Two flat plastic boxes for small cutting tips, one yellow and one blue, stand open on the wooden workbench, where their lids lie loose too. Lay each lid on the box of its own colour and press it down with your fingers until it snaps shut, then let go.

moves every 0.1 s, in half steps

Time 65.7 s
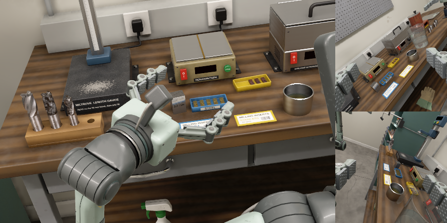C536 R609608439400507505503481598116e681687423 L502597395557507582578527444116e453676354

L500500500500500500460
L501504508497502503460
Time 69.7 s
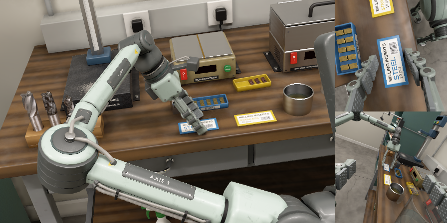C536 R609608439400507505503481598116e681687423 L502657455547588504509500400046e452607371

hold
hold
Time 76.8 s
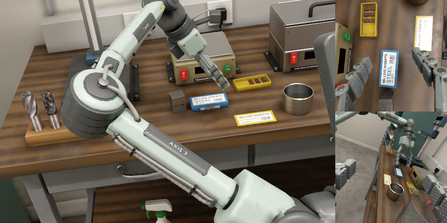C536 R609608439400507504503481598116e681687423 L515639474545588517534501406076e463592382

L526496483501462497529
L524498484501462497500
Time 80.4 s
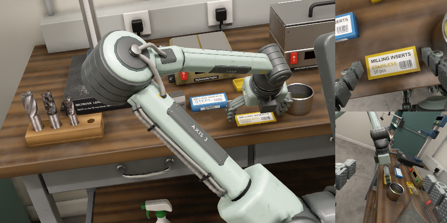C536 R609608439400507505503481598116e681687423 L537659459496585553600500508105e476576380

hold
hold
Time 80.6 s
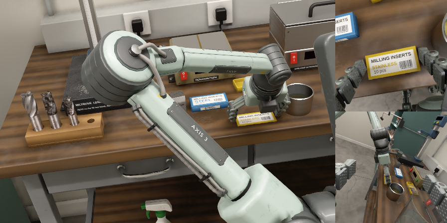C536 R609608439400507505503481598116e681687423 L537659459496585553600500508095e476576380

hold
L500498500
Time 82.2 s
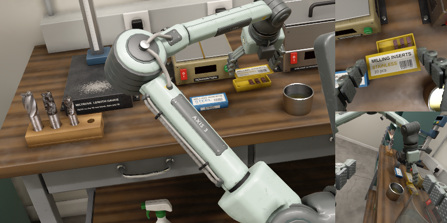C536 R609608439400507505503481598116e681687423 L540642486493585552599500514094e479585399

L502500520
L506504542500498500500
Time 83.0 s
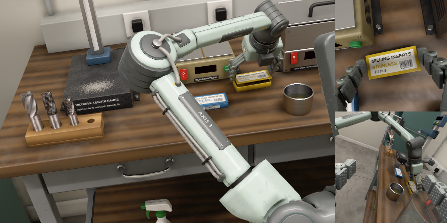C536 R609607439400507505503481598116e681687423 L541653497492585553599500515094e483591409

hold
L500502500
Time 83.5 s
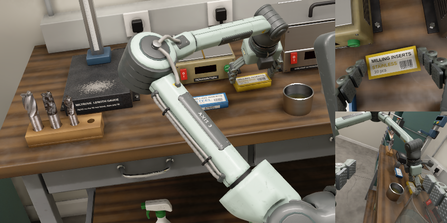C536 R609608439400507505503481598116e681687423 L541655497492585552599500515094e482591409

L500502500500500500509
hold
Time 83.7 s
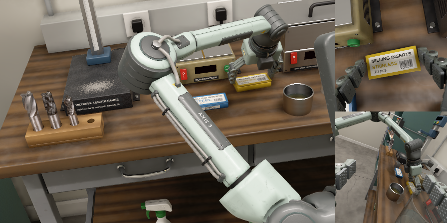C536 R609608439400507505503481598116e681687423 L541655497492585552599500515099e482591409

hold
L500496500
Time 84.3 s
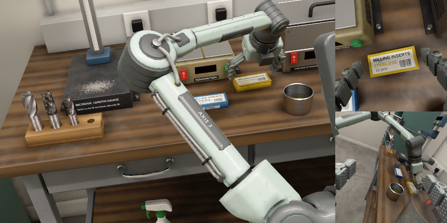C536 R609608439400507505503481598116e681687423 L541652496492585552599500515103e483590408

L501492497
hold
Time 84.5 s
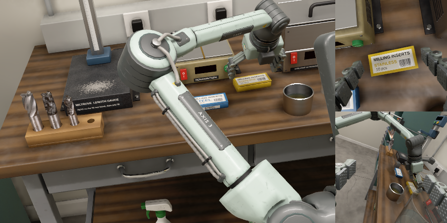C536 R609608439400507505503481598116e681687423 L541651496492585552599500515103e483589408

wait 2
L500500500500500500460
L500500500500500500460
L500500500500500500460
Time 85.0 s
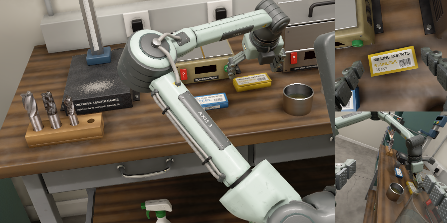C536 R609608439400507505503481598116e681687423 L542651496492585552599500515103e483589408

hold
L500500500500500500460
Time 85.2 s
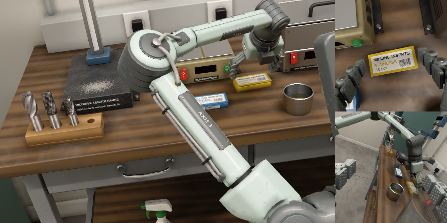C536 R609608439400507505503481598116e681687423 L542651496492585552599500515089e483589408

L500500500500500500460
L500500500500500500465
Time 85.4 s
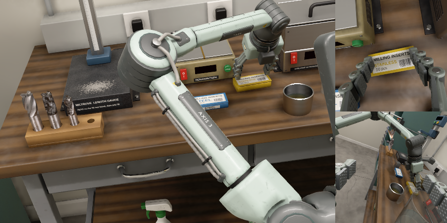C536 R609608439400507505503481598116e681687423 L542651496492585552599500515068e483589408

hold
hold
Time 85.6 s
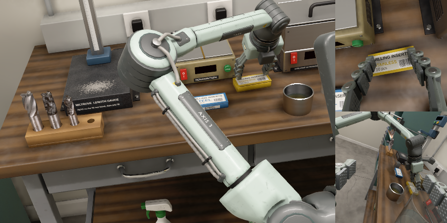C536 R609608439400507505503481598116e681687423 L542651496492585552599500515058e483589408

hold
hold
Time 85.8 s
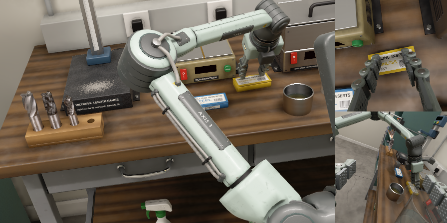C536 R609608439400507505503481598116e681687423 L542651496492585552599500515040e483589408

hold
L500506500
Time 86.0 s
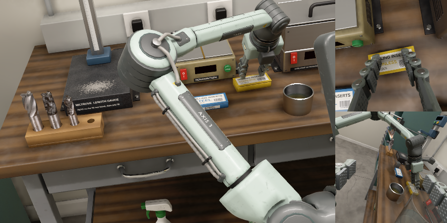C536 R609608439400507505503481598116e681687423 L542651496492585552599500515040e483589408

L501514502
L501522502
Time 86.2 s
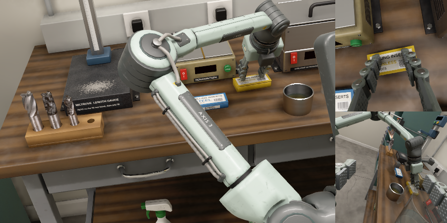C536 R609608439400507505503481598116e681687423 L542652496492585553599500515040e483590408

L501524502
L500532500
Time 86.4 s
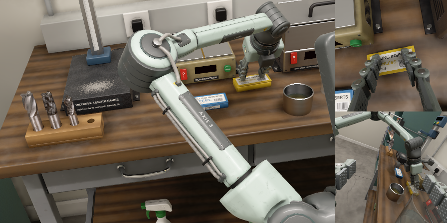C536 R609607438400507505503481598116e681687423 L542653496492584554599500515041e483590408

L499540503
L499542503
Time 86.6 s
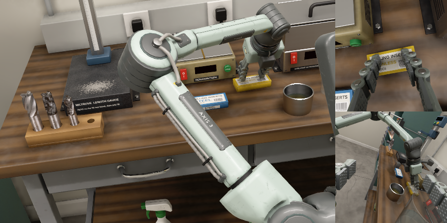C536 R609607438400507505503481598116e681687423 L542653496492583555599500515042e483590408

L499542503
hold
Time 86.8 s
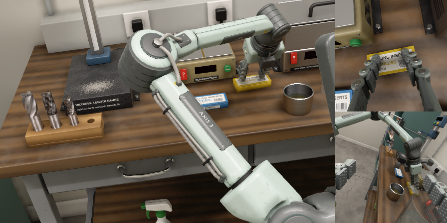C536 R609607438400507505503481598116e681687423 L542653496492583555599500515042e483589408

L499542503
hold
L499532503493500498540e497516509
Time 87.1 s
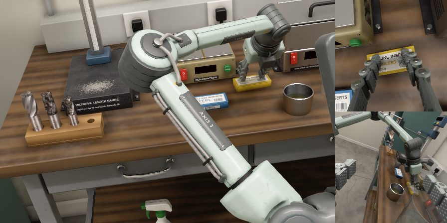C536 R609607438400507505503481598116e681687423 L542653496492583555599500515042e483590408

L499514503493500498540e498510507
L499482503493500498540e501496497
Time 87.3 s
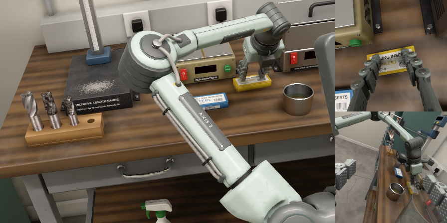C536 R609608439400507505503481598116e681687423 L542653496492585553599500515045e483590409

L497440499497500499540e503484489
L500412481500500500540e496476474
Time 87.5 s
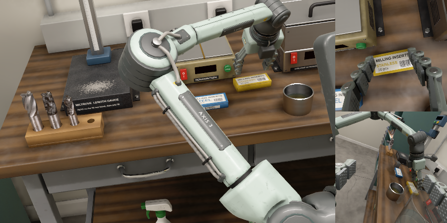C536 R609608439400507505503481598116e681687423 L541647496492585552599500515063e483589407

L497416453500500500540e486474463
L496440430500500500539e475478451
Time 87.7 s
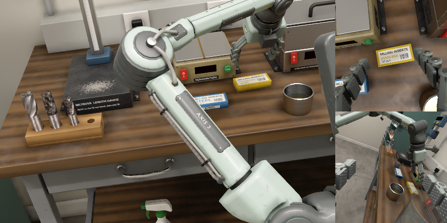C536 R609607439400507505503481598116e681687423 L541638491492585552599500515084e482586403

L493462416e469484445
L495478422e472492453
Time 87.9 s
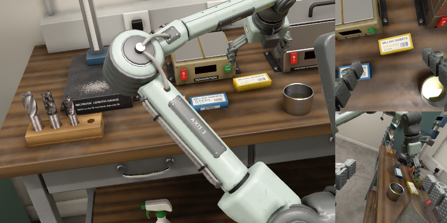C536 R609608439400507504503481598116e681687423 L540633480492584553599500515112e478584397

L496488442e479496467
L498496467
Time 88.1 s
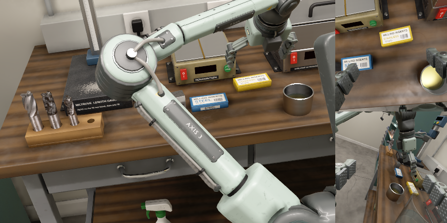C536 R609607439400507504503481598116e681687423 L540632475492584553599500515116e476584393

hold
hold
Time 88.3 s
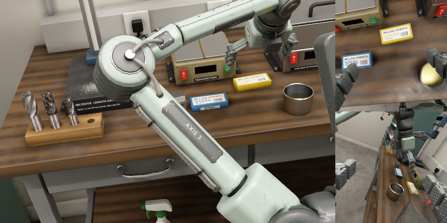C536 R609608439400507505503481598116e681687423 L540632474492585553599500515116e475583393

hold
L500500500
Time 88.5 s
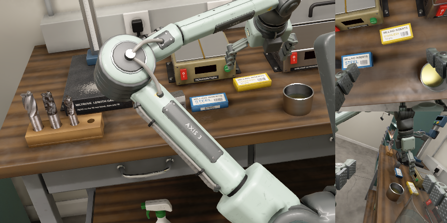C536 R609608439400507505503481598116e681687423 L540632474492585552599500515116e475583393

hold
hold
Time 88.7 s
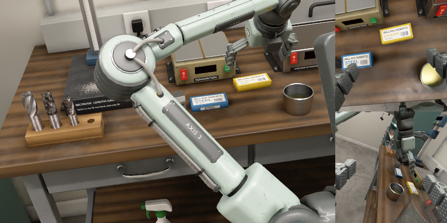C536 R609608439400507505503481598116e681687423 L540632474492585552599500515116e475583393

hold
hold
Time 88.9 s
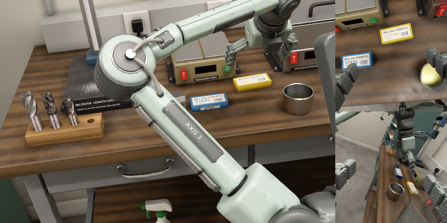C536 R609608439400507505503481598116e681687423 L540632474492585552599500515116e475583393

hold
hold
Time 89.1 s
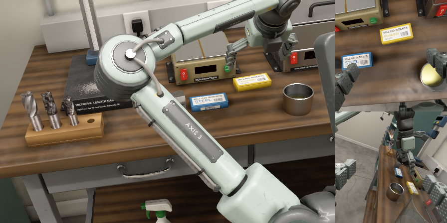C536 R609608439400507505503481598116e681687423 L540632474492585552599500515116e475583393

done
